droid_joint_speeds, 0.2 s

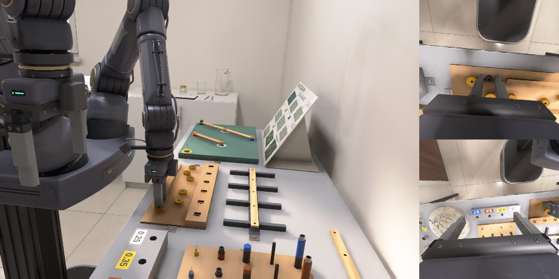R joints 16 -10 -15 113 -21 67 -25, 268 -421 255, 0 0 -100, 0 100 0, 110. L joints -49 62 -4 103 -19 32 65, 326 -103 20, 0 0 -100, -2 100 0, 24. Torso joints 531. Base. Camera 538 -801 430, -12 94 -31, 99 13 4

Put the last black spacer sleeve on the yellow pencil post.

[0.00, 0.00, 0.00, 0.00, 0.00, 0.00, 0.00, 0.00, 0.00, 0.00, 0.00, 0.00, 0.00, 0.00, 0.00, 1.00, 0.000, 0.000, 0.000, 0.00]
